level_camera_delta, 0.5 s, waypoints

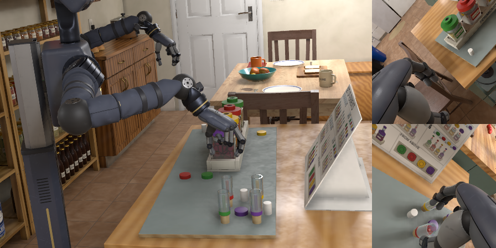R 72 502 1436, 0 100 1, 97 0 -26, 57, tips 15 11 124, 24 83 126, 6 83 125, -10 41 66, -22 39 60. L -115 383 2345, 1 100 0, -89 1 45, 56, tips 16 -11 124, 23 -82 126, 6 -82 125, -10 -40 66, -21 -39 59. Base. Camera 669, -2 28 96, 100 8 0

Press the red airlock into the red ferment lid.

R499540460500487500500t500500500i501501500m500500500r500500500l500500500 L500500500500500500499t501500500i500500500m500500500r500500500l500500500 B500500500
